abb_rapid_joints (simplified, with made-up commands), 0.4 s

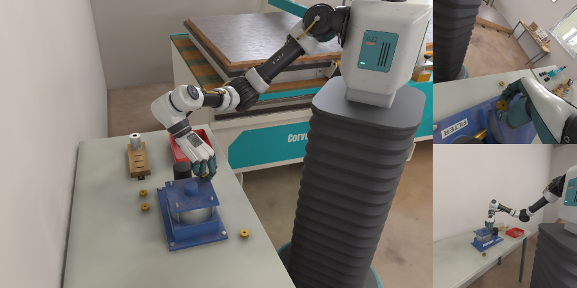R joints 25 37 87 75 -106 -74, 445 -353 142, 0 1 -100, 9 100 1, 17, tips 15 29 124, 24 63 125, 6 61 124, -10 40 64, -21 39 57. Torso joints 457. Base. Camera 1114 103 754, -72 -44 -53, -52 86 -1
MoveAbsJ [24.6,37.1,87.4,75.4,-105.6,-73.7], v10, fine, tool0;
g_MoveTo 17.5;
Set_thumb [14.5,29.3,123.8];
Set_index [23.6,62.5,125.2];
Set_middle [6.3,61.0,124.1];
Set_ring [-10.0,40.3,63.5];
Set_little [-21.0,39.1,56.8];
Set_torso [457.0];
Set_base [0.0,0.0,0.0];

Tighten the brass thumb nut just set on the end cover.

MoveAbsJ [9.5,44.7,104.0,70.0,-80.2,-37.6], v200, fine, tool0;
g_MoveTo 1.8;
Set_thumb [19.2,60.4,110.8];
Set_index [21.6,46.5,119.2];
Set_middle [5.5,48.1,118.2];
Set_ring [-9.9,40.2,58.9];
Set_little [-20.7,39.2,53.4];
